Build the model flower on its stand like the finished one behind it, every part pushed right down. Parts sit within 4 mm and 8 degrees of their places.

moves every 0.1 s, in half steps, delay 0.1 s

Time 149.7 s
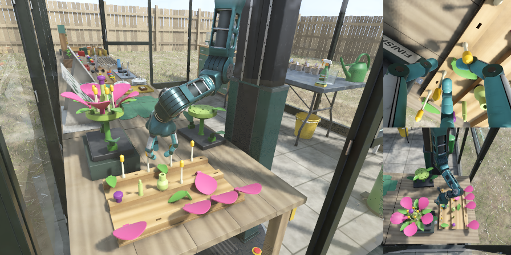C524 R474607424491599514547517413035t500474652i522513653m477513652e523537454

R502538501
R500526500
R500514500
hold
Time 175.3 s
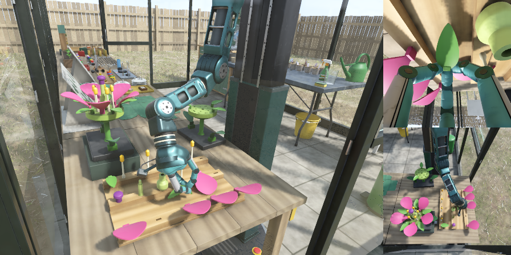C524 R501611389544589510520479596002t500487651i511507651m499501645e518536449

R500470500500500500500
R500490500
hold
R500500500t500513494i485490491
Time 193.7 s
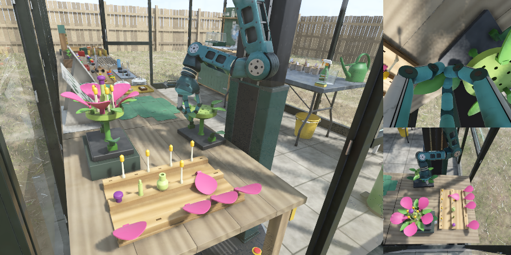C524 R500586476510599508570487570003t500487651i502501647m489507651e557531443

R525468524500536506500t499513493m513487490
R525468524500536506500t499513493m513487490
R523468523500536506500t499513493m513487490
R523470523500536506500t499513493i496497497m513486490
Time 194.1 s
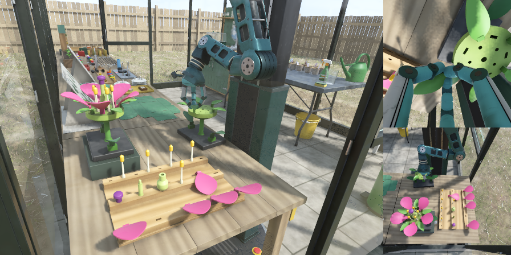C524 R505579481506600505587492549003t500487651i502501647m489507651e551529432

R523472523500536506500t499513493m513486490
R522476523500532506500t499513493m513486490
R519480518501526504500t499514493m513486490
R514484514499520504500t499514493m513486490
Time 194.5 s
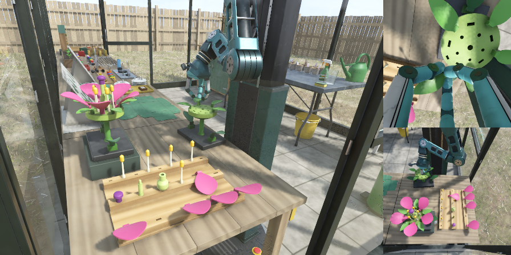C524 R509574486502600504596497526003t500487651i502501647m489507651e539528425

R508492507499512502500t499514493m513486490
R503498503t499514493m513486490
Rt499513493m513486490
Rt499513493i496498498m514486490
R500504500t499514493m513486490
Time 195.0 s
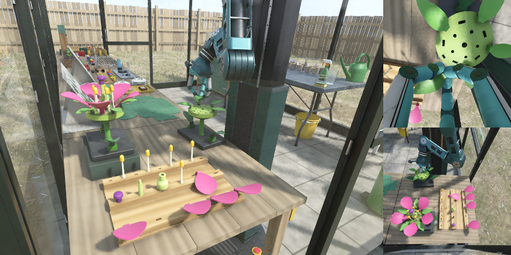C524 R511572487501600503598498519002t500487651i502501647m489507651e533528425

R500524500t499514492m513486490
R502544501t499514493m514486490
R502546501t499514493m514485490
R500536500t499513493m514485490
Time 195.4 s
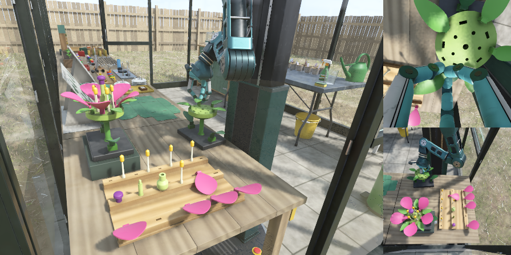C524 R511577488501600503598498519003t500487651i502501647m489507651e533528424

R500520500t499514492m514485489
R500508500t499514492m514485489
Rt499514492m514485489
Rt499513493i497498498m513485490
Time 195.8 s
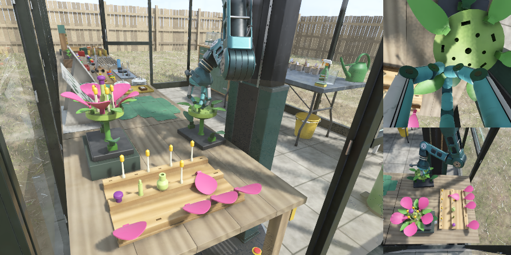C524 R511582488501600503598498519003t500487651i502501647m489507651e533528424

Rt499513493m513485490
R500504500t499513493m513485490
R500510500t499513493m514485489
R500512500t499513492m514485489
R500512500t499513492m513485489
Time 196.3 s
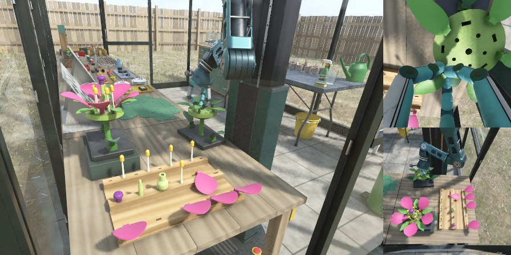C524 R511583488501600503598498519003t500487651i502501647m489507651e533528423

R500508500t499513493m513485490
Rt499513493m512486491
Rt499513493m512486491
Rt499513493m512486491
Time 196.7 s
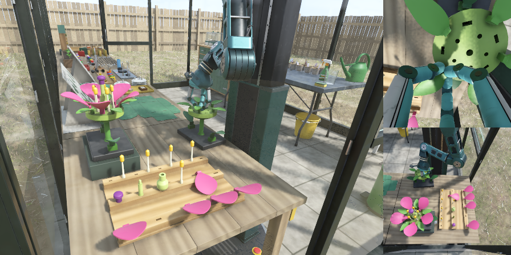C524 R511584488501600503598498519003t500487651i502501647m489507651e533528423

R500504500t499516491i494497496m516483487
R500510500t499518489i492495494m519482485
R500514500t499519489i491495494m519481484
R500514500t499518490m519482485
Rt499517490m517482486
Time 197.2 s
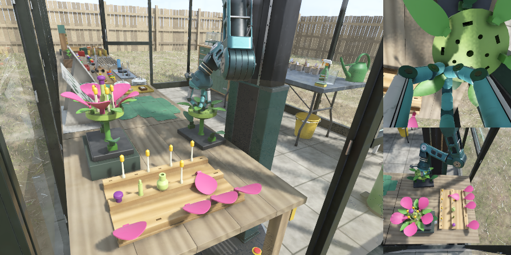C524 R511585488501600503598498519002t500487650i502501646m489506650e533528423

Rt499517490m517482486
Rt498517491i492496495m517482487
R500506500t499513493i494497496m514488490
R500504500t500504498i498499499m505495497
R500498500t500499500i501500500m499500500
R501488503497500501500t500499500i501501500
R501476504t500499500i502501500m499501500
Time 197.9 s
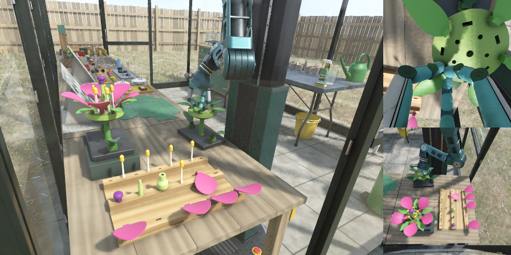C524 R511585488501600503598498519005t500485651i503502647m487507651e533528423

R501468504496500501500t500499499
R499468502m500500499
R500480500t500499500i504502501
Rt500498501i509505504m498501501
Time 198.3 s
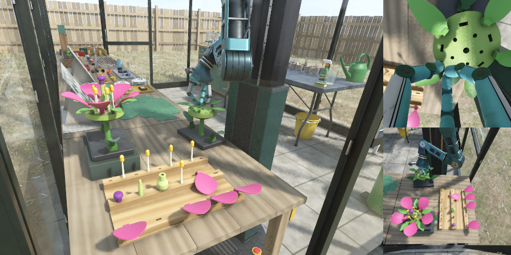C524 R511579489501600501598499519007t500484650i504502647m486508651e532529426

Rt500497502i510506505m497502502
R500500500i509505504
Rt500500501i503501503m500500501
Rt500504500i499499501m504498500
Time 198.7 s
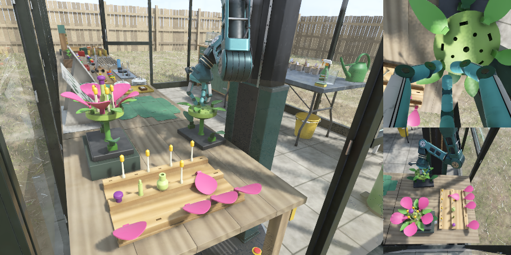C524 R511579488501600501598499519019t500481652i514508651m484509652e532529426

R500500500499500502500
R498500499t500505500i496498500m504498500
R497502497t500504500i496498500m504498500
R498502493t500504500m504498500
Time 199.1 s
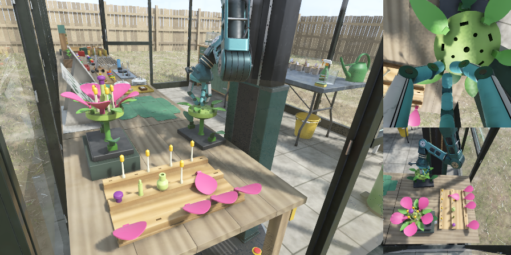C524 R511579488500600500598500519011t500486652i512507652m488507652e532529426

R499502491t500504500i496498500m504498500
R496502492t500504500i496498500m504497500
R498504495t500504500i496498500m504498500
R499510497t500504500i496498500m505497500
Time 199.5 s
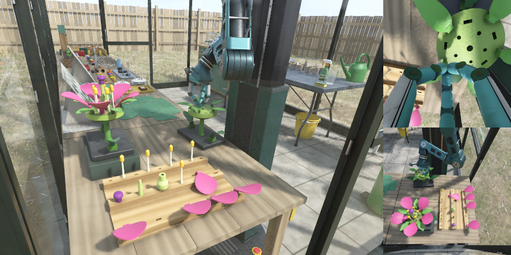C524 R510579487500600500598500519002t500491652i508504653m492505653e533528425

R500514500t500501500i499499499m502499499
R500518500t500504498i494497497m506497497
R500526500t500516491i478488485m521488485
R500532500t500527481i465480468m534481469
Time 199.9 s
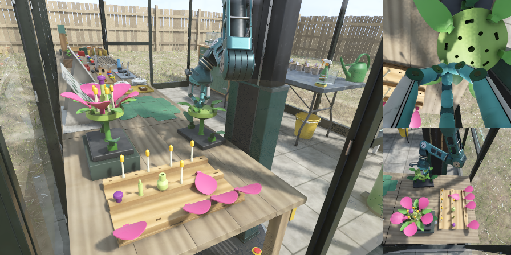C524 R510581487500600500598500519000t500493652i507504653m494504652e533528424

R500534500t500533474i460477456m539477458
Ri461477457
R500524500499500497500
Rm538478460
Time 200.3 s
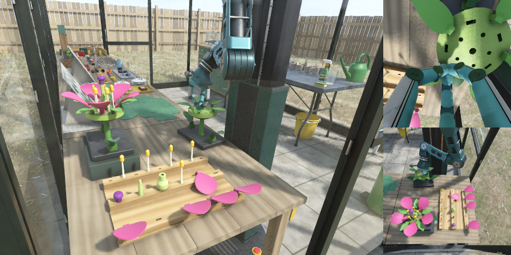C524 R510583487499600501598501519000t500495651i505503652m495503651e533528424

hold
R502518501t500531476i461478459m538478461
R501500503t500524484i469482471m530482473
R501476504t500508495i487493490m512493492
